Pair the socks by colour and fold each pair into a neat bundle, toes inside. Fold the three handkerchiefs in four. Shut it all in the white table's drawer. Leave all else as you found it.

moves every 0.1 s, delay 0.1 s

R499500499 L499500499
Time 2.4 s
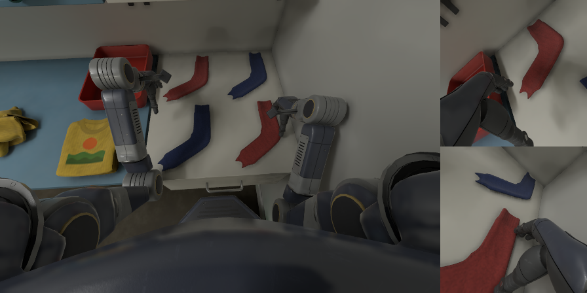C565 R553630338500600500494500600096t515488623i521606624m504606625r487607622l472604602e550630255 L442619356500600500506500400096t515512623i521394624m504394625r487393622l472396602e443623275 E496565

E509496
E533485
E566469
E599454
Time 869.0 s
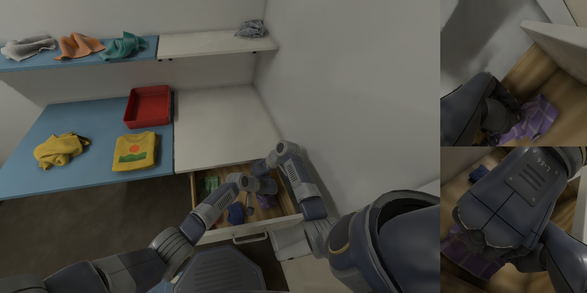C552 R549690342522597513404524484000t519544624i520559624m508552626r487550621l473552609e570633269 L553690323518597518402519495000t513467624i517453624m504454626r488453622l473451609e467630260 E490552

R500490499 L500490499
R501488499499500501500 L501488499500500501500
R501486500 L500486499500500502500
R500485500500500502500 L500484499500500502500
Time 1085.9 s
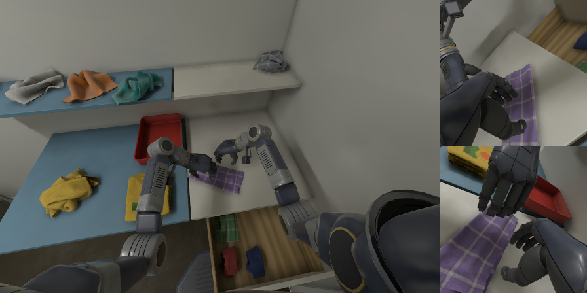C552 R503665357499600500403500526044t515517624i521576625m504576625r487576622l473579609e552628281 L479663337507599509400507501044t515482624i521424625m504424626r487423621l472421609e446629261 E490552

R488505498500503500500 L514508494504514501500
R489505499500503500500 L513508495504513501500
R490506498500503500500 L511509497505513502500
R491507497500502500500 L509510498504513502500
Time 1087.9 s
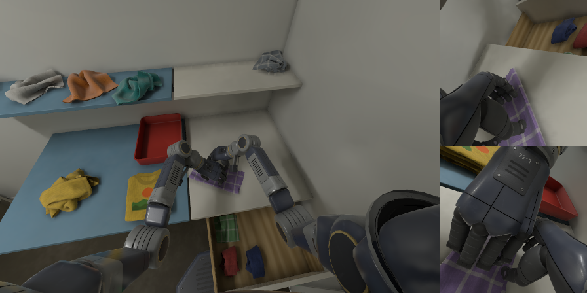C552 R495674355499600500405499532044t515517624i521576625m504576625r487576622l473579609e549630278 L489675337507599516405502532044t515482624i521424625m504424626r487423621l472421609e448627266 E490552

R499503498 L500502499
R499506498 L500505499
R499507499 L499507499
R499507499 L499508499
R499506499 L499507499
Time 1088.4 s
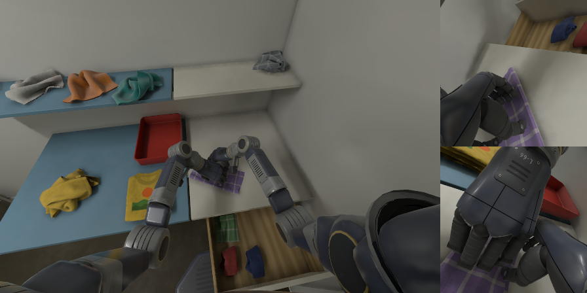C552 R495676355499600500405499532044t515517624i521576625m504576625r487576622l473579609e549630277 L489676337507599516405502532044t515482624i521424625m504424626r487423621l472421609e448627266 E490552

R500505498 L499505499
R500504498 L499503498
L500502498
R499501499
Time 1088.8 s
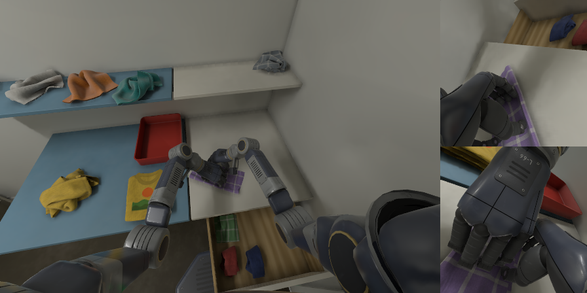C552 R495679354499600500405499532044t515517624i521576625m504576625r487576622l473579609e549630277 L489679337507599516405502532044t515482624i521424625m504424626r487423621l472421609e448627266 E490552

R499500499
hold
hold
R499500499 L499500499
R499502499 L499502499
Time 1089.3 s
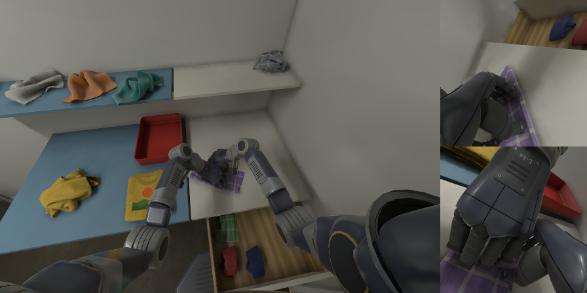C552 R495679355499600500405499532044t515517624i521576625m504576625r487576622l473579609e549630277 L489679337507599516405502532044t515482624i521424625m504424626r487423621l472421609e448627266 E490552

R500504498 L499503499i501500500
R500505498 L499502499
R500506498 L499503499
hold
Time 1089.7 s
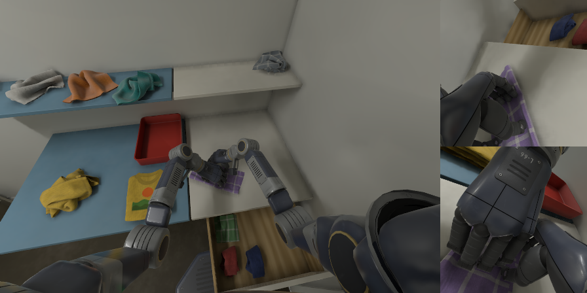C552 R495680355499600500405499533044t515517624i521576625m504576625r487576622l473579609e549630277 L489680337507598516405502532043t515482624i521424625m504424626r487423621l472421609e448627266 E490552

L499504499
R500505498
hold
Rt501500500
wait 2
Rt500505500i500495500m500496500r500495500l500495500 Lt500495500i500505500m500506500r500505500l500506500
L499503499
Rm500496500r500495500l500495500 Lm500506500r500505500l500506500
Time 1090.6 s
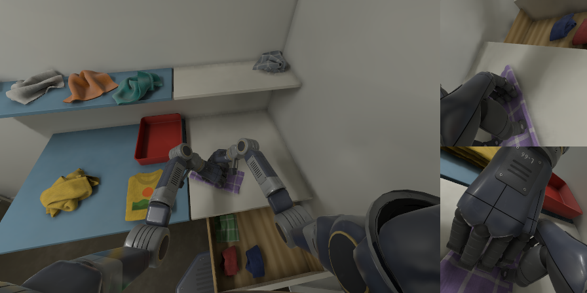C552 R494679350499600500405499532043t515517624i521575625m504576625r487575622l472578609e548629272 L488679332507598516405502531043t515482624i521424625m504425626r487424621l472422609e447626261 E490552

Ri500496500m500496500r500495500l500495500 Lt500496500i500505500m500506500r500505500l500506500
Rt500504500i500496500m500496500r500495500l500495500 Lt500496500i500505500m500506500r500505500l500505500
R499504498i500496500m500496500r500495500l500495500 Lt500495500i500505500m500506500r500505500l500505500
Rt500505500i500495500m500496500r500495500l500495500 L499504498t500495500i500505500m500506500r500505500l501505500
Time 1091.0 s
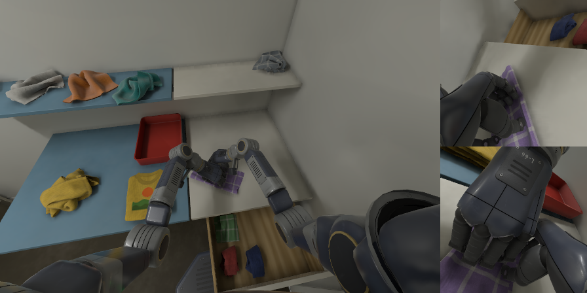C552 R494679350499600500405499532036t515519624i521570625m504570625r487568622l472571609e548629272 L488679332507598516405502531032t515478624i521428626m504434626r487431621l472431609e447626261 E490552

R499505498t500505500i500495500m500496500r500495500l500495500 Lt500495500i500506500m500506500r500505500l501505500
Rt500505500i500495500m500496500r500495500l500495500 Lt500495500i500506500m500506500r500505500l500505500
Rt500506500i500495500m500496501r500495500l500495500 Lt500495500i500507500m500506500r500505500l500505500
Rt500506500i500495500m500496501r500495500l500495500 Lt500495500i500507500m500506500r500505500l500504500
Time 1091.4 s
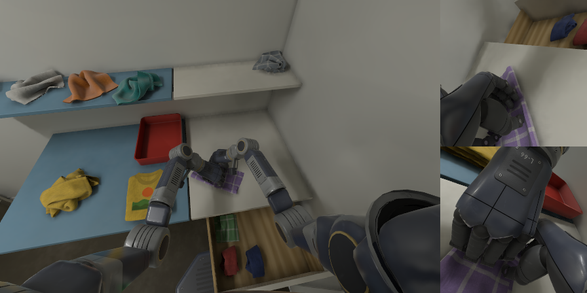C552 R494679350499600500405499532029t515521624i521565625m504565625r487562622l472565609e548629273 L488679332508598516405502531021t515472625i521432626m504441626r487437621l473437609e447626261 E490552

Rt500507500i500495500m500496500r500495500l500495500 Lt500495500i500508500m500506500r500505500l500505500
Rt500507500i500495500m500495500r500495500l500495500 Lt500495500i500509499m500506499r500505500l500505500
R500505498t500507500i500495500m500495500r500495500l500495500 Lt500495500i500510499m500506500r500505500l500505500
Rt500508500i500494500m500495500r500495500l501495500 L497504499t500494500i500509499m500505500r500505500l500505500
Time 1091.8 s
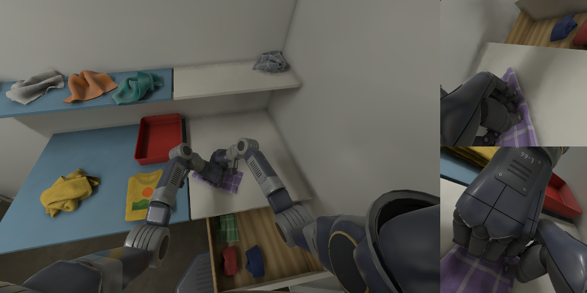C552 R494679350499600500405499532021t515525625i521560626m504561625r487557622l472559609e548629273 L488679332508598516405503532010t515467625i521436627m504447626r487443621l472442609e447626261 E490552

R499505498t500508500i500494500m500495500r500495500l501494500 Lt500494500i500508499r500505500l500505500
R499504498t500509499i500494499m500495500r500494500l500494500 Lt500493499i500508499r500505500l500505500
Rt500503499i500493499m500495500 L498505499t500492499i500507499r500505500
Ri500494499m500495500 Lt500491499i500502499
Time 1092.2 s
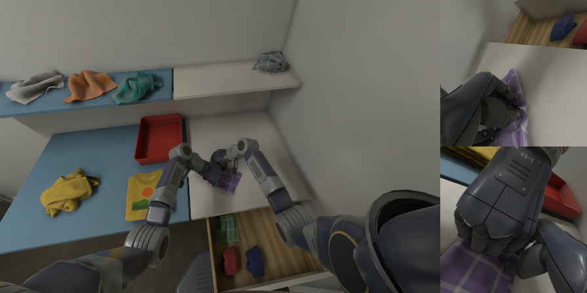C552 R494679350500600500405500533009t515530625i521553626m504554625r487551622l472552609e548629273 L488679332508598516405502531000t515463625i521445626m504451627r487449622l472448609e447626261 E490552

R499505498m500495500 Lt501488496i500507497m501505497
Rt501511497i499496498m500499499 L498504498t503472488i499516493m501509495
Rt503528491i498489495m500495497 Lt506460477i498524489m502514492
Rt506541481i498482491m501492495 Lt506457474i497525488m502515491
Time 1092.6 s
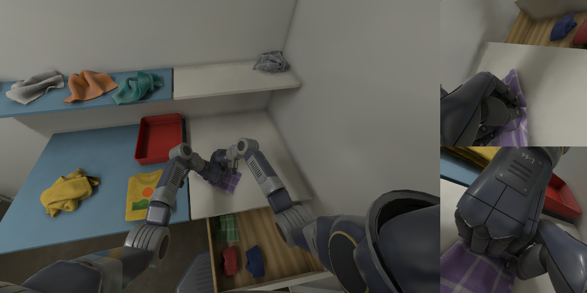C552 R494679350499600500405499532003t514531625i521548625m504549625r487547622l472549609e548629273 L488679332508598516405502531000t514461626i521446626m504450627r487453622l472451609e447626261 E490552

Rt506543477i498480489m501490494 L498505498500500500500t506458475
Ri499479488
Ri498477488
R501505499t505540478
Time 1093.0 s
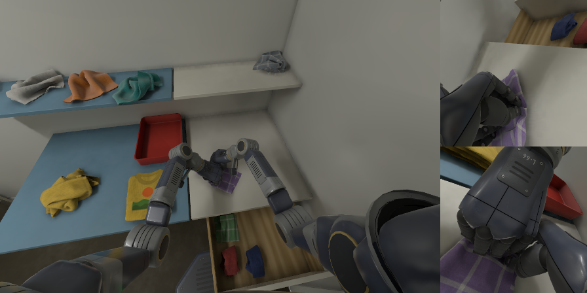C552 R493679349499600500405499532000t515537624i521550625m505549624r487547622l472549609e548629272 L488679333508598516405502531000t515458625i522447626m503451626r487453622l472451609e447626261 E490552

R501506499
Rm500489494
hold
R501505499
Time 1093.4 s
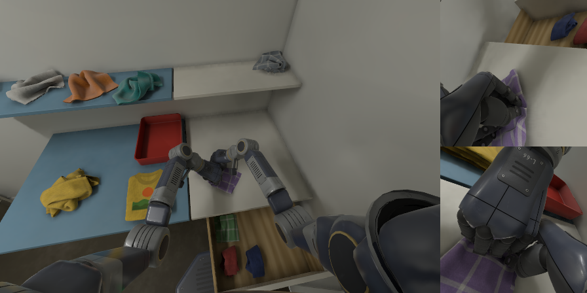C552 R493679349499600500405499532000t516537624i521550625m505549624r487547622l472549609e548629272 L488679333508598516405502531000t515458625i522447626m503452626r487453622l472451609e447626261 E490552

hold
hold
R501506499
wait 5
R501505499
hold
R501506499
hold
hold
hold
hold
R501503499 L498502497
R501500499 L498499497
R501496499 L499494498
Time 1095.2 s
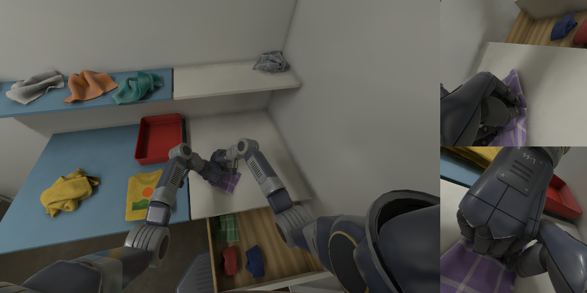C552 R493679350499600500405499532000t516537624i521550626m508550625r487547622l472549609e548629272 L488679333508598516405502531000t515458625i522447626m503452626r487453622l472451609e447626261 E490552

R501491499 L499490497
R500488499 L499488497
R500487499 L499489497
R501487500 L499489498
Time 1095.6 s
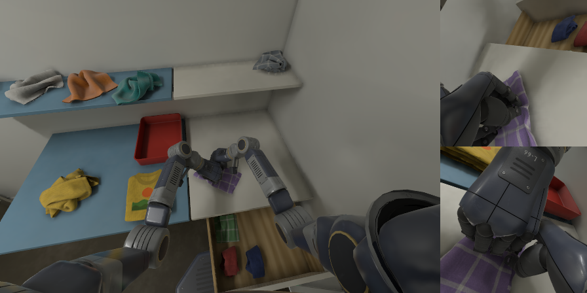C552 R494677354499600499405499532000t517537624i521550626m508550625r487547622l472549609e549630277 L489676337508598516405502532000t515458624i522447626m503452626r487453622l472451609e448627266 E490552

R501488500 L499488498
R500488500 L499488499
R500488500 L499489498
R500490500 L499491498
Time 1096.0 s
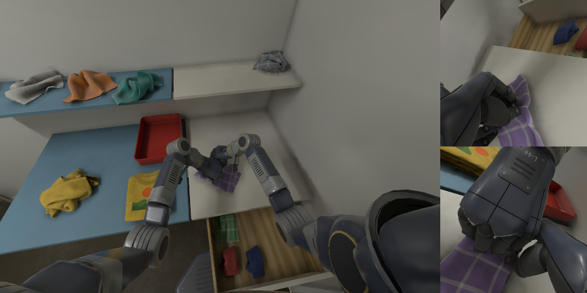C552 R494672354499600499405499532000t517537624i521550626m508550625r487547622l472549609e549630278 L489671337507598516405502532000t515458624i522447626m503452626r487453622l472451609e448627266 E490552

R500493500 L499494498
R500496500 L499497499
R500498500 L499499499
hold
